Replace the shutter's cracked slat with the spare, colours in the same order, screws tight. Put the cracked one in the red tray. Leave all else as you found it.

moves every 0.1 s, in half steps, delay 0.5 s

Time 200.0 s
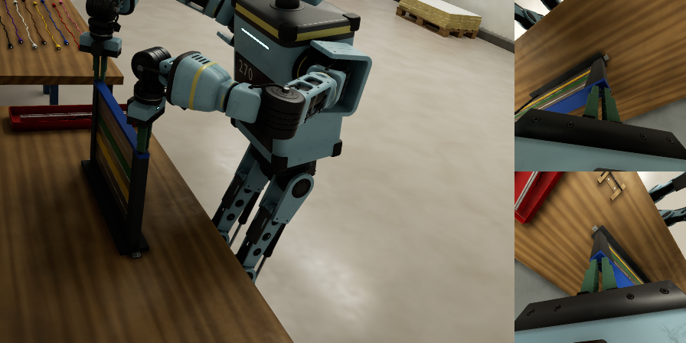C529 R407659631501600501600499499008e428588703 L459659536500600499476499403008e532607511

R500500500500390500500 L500500500501388498500
R500502500501388498500e498508499 L500502500500388500500e500498500
R500500500498390499500 L500500500500390500500
R500500500498390499500 L500498500500390500500
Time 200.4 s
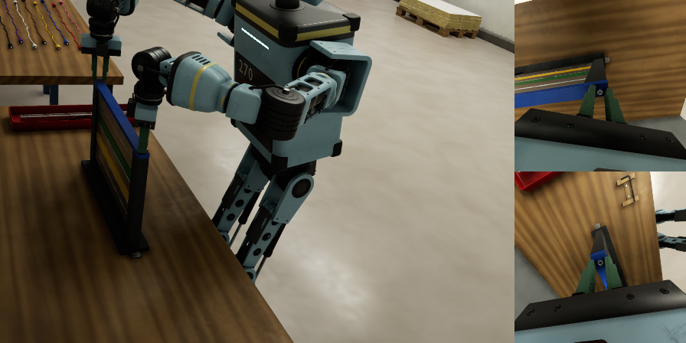C529 R407659631500600500594500534018e427589703 L459659536499600500510500401018e532608511

R499500502500390500500 L500500500500390500500e500498500
R500500500500390500500 L500500500500390500500
R500500500500388500500e500504500 L500500500502390501500
R500500500500390500500 L500502500502390499500
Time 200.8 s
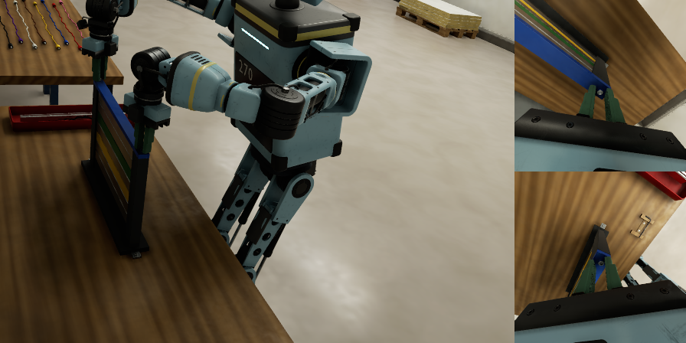C529 R407659630500600500526500596018e427592703 L459660536500600499587500451018e532608511

R500500500498390499500 L500500500501388498500e500494500
R500502500498390499500 L500502500500390500500
R500500500498388499500e499504502 L500500500500388500500
R500498500500388500500 L500498500502388501500
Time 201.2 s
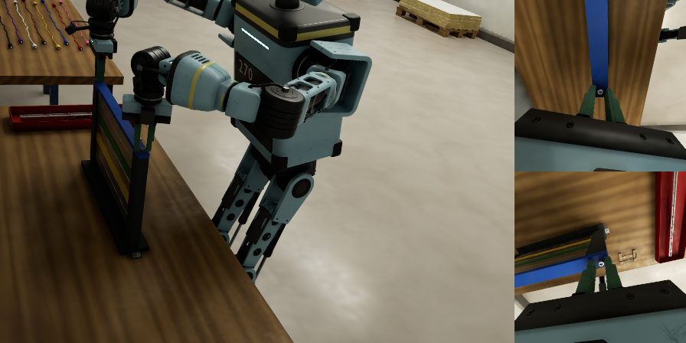C529 R407659630500600500446500584018e426594704 L459659536500600499595500532018e532607511

R500500500500388500500 L500500500502388501500
R500502500500390500500 L500502500501390498500e500496500
R500500500500390500500 L500500500501390498500
R500500500498390499500 L499498502500388500500
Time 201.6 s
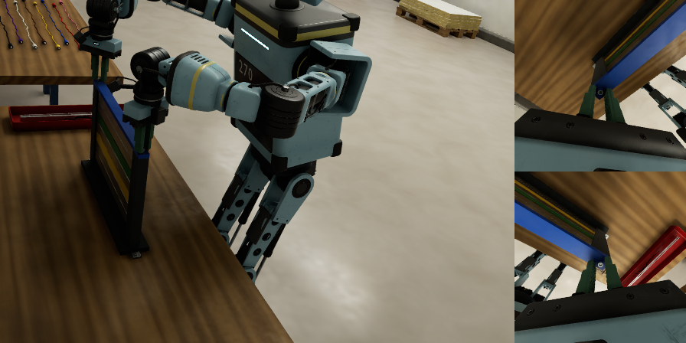C529 R407659630500600500401500515018e426596704 L459660536500600500539500592018e532607511

R500500500499390498500e499502502 L500500500500388500500e502498499
R499500502500390500500 L500500500500390500500
R500500500500390500500 L500500500500390500500
R500502500500388500500 L500500500502390501500e502496501
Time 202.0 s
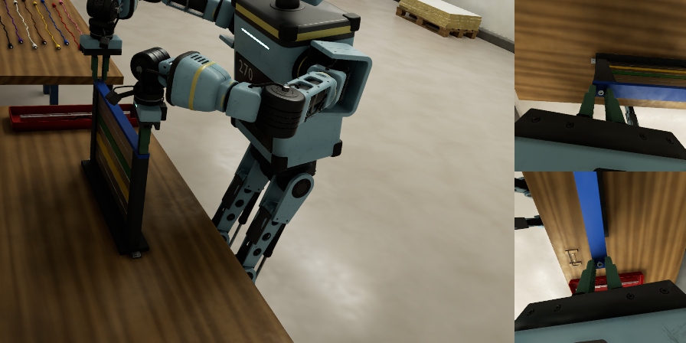C529 R407659630499600500423500436018e426597705 L459660536500600500457500590018e532607511

R500500500498388499500 L500500500502390501500
R500500500498388499500 L501498498500388500500
R500502500500390500500e498502499 L500502500500388500500e498498499
R500498500500398500500 L500500500500398500500
